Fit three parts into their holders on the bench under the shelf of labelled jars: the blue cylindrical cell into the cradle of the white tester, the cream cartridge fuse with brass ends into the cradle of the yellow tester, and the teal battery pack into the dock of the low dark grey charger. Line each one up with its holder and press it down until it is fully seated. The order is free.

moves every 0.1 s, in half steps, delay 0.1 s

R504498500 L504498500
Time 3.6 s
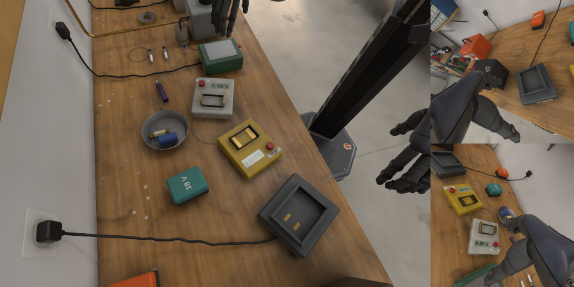C564 R515598395500600500451500413096t515488623i521606624m504606625r487607622l472604602e556605458 L583596290500600500549500587096t515512623i521394624m504394625r487393622l472396602e667575297

R504502500 L504504500
R504516502e498516500 L504516500e498518500
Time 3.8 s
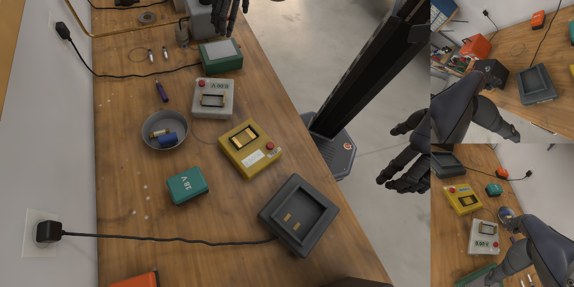C564 R515598395500600500450500413096t515488623i521606624m504606625r487607622l472604602e556605458 L583596290500600500549500587096t515512623i521394624m504394625r487393622l472396602e667575297

R502532502e498534500 L502532502e498534500
R502542500e500544498 L502544502e498544500
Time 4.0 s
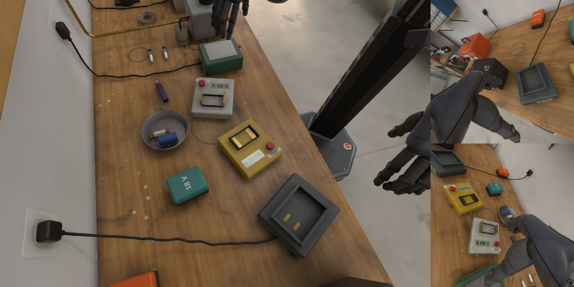C564 R515601395500600500451500413096t515488623i521606624m504606625r487607622l472604602e556607458 L583599290500600500549500587096t515512623i521394624m504394625r487393622l472396602e667577297

R502550500e506550496 L502550500e500548500
R504546500e504546498 L504546500e502544500
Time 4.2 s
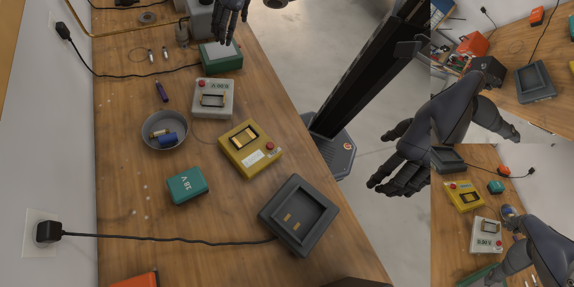C564 R515606395500600500451500413096t515488623i521606624m504606625r487607622l472604602e556611458 L583605290500600500549500587096t515512623i521394624m504394625r487393622l472396602e667581297

R504536500e498538500 L504536500e500538500
R504534502e498538500 L504536502e498538500
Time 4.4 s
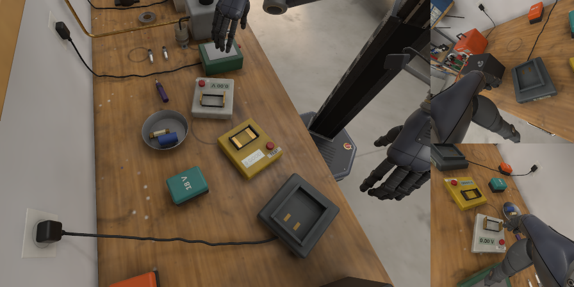C564 R515612395500600500451500413096t515488623i521606624m504606625r487607622l472604602e557617458 L583610290500600500549500587096t515512623i521394624m504394625r487393622l472396602e667587297

R502536502e498538498 L504536502e498540500
R502536500e498536500 L502534502e498538500
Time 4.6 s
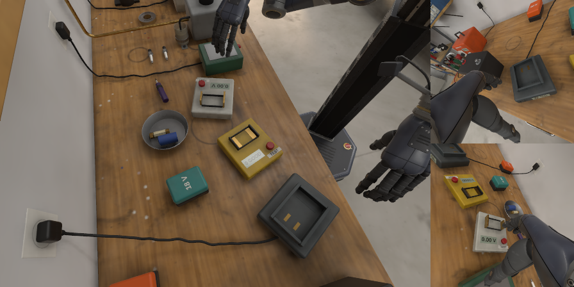C564 R515616395500600500451500413096t515488623i521606624m504606625r487607622l472604602e557621458 L583614290500600500549500587096t515512623i521394624m504394625r487393622l472396602e667591297

R502526500e492530500 L502526500e496532500
R504510502 L502512500
